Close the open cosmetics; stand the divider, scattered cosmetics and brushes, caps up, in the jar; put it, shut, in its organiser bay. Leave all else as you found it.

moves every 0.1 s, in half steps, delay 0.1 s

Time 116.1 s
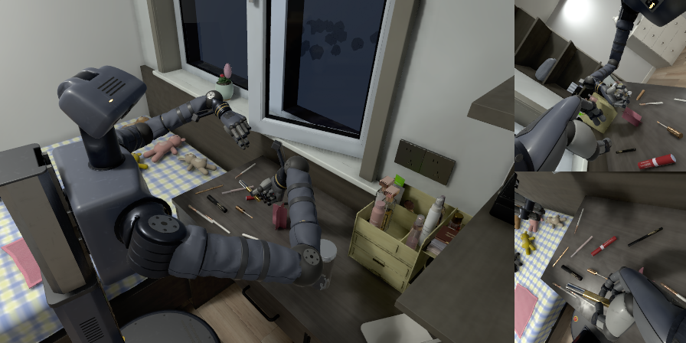C534 R497683476419558493538562569002t517534607i519556607m506545563r490543556l478542551e530657383 L488661529547584472461548579030t515476624i523431626m507431625r490460566l479461560e388658545

R496572417525506439500 L511546509500450533500
R495572423525504445500 L515550511495452531500
R495570434522504451500 L515548511494456528500
R496568446519504458500 L511544509495466522500
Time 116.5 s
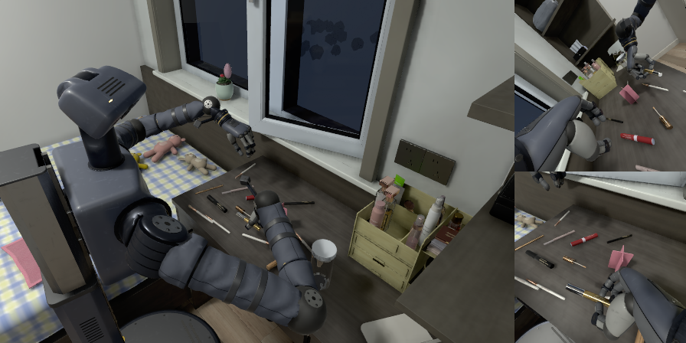C534 R498700459453588510562525575002t517534607i519556607m506545563r490543556l478542551e527659357 L490672531532594487425533557030t515476624i523431626m507431625r490460566l479461560e383655546

R498560457515504467500 L508534506496478514500e501494503
R499546473509502480500 L504518502498490505500
R500534487504502491500
R501528494500502496500
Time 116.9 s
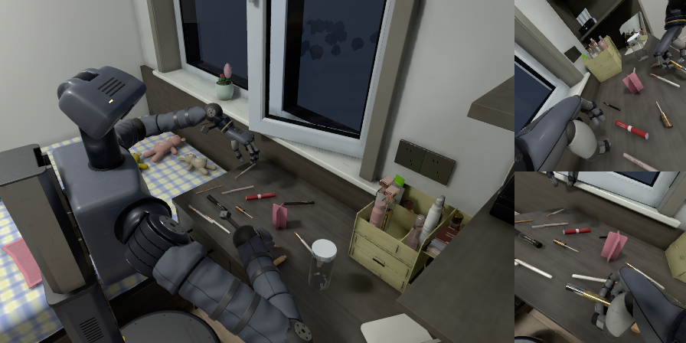C534 R498714449476595522567500574002t517534607i519556607m506545563r490543556l478542551e519666343 L492679533523597489412526541030t515476624i523431626m507431625r490460566l479461560e383654546

R502520496
R503510499e502498501
Re504494502
R500500500
